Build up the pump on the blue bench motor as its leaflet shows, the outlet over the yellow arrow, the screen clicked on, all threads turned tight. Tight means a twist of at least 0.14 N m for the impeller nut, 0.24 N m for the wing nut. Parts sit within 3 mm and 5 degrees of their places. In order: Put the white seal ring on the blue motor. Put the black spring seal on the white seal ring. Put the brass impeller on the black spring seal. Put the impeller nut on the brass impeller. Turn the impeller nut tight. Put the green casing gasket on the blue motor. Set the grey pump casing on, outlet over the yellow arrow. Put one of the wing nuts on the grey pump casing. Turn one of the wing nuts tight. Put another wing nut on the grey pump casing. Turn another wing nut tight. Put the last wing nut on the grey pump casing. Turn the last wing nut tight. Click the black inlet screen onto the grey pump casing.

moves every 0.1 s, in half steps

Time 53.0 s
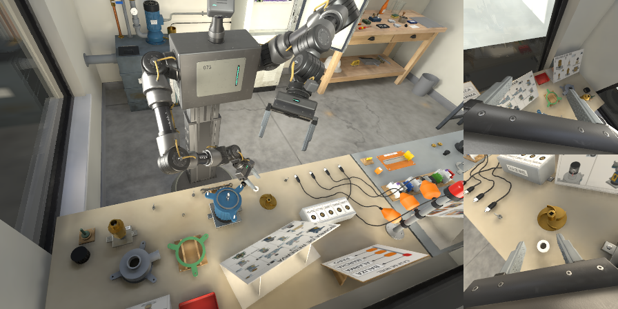C549 R559756421567568470460499408062e462689397 L546616361475561425405500532110e595566467

R502506501500500500490
R511526498
R518544495502500501487
R517548496
R511540498
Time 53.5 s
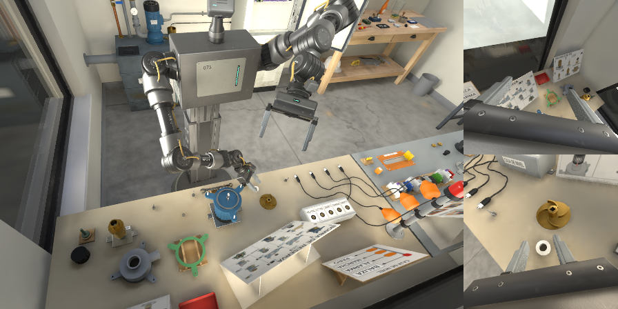C549 R562764420567568471460500408048e465692400 L546616361475561425405500532110e595566467

R504530498
R500522500
hold
hold
R500500500500500500460
R500500500500500500460
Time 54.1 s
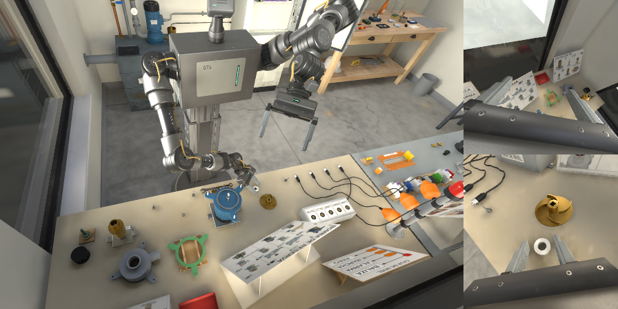C549 R562768420567568471460500408048e466694402 L546616361475561425405500532110e595566467

R500500500500500500460
R500498500500500500460
R500498500500500500470
hold
R500500500
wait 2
R500496500
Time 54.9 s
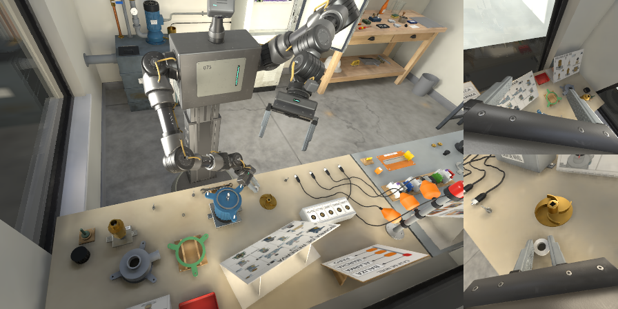C549 R562768420567568471460500408029e466694402 L546616361475561425405500532110e595566467

R498474499500502500500
R496448495
R489422488500506500500
R484406485500510500500
R478402479500512500500
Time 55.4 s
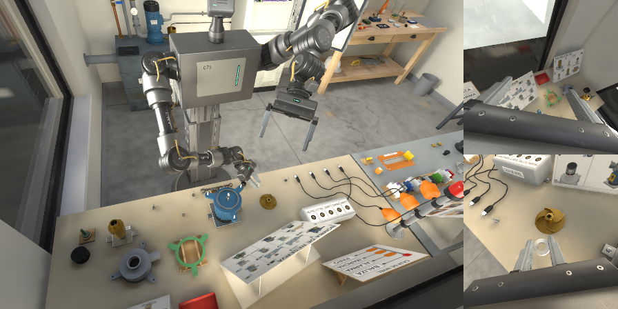C549 R560753418566568468456500410029e462689397 L546616361475561425405500532110e595566467

R473402476500512500500
R469408471500510500500
R467412470500510500500
R463420465500512500500e491528518
R460428463500512500500e520498506
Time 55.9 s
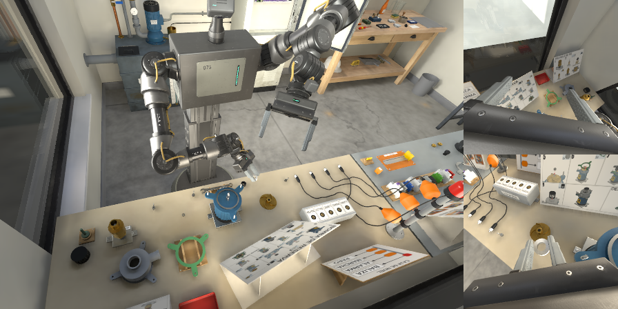C549 R552729411563568463448501414028e454692397 L546616361475561425405500532110e595566467

R456434458499510502500e537442471
R449436449499512502500e533372433
R440450438501514503500e501346420
R428468431502514504500e459366434
R422490429501512503500e420410454
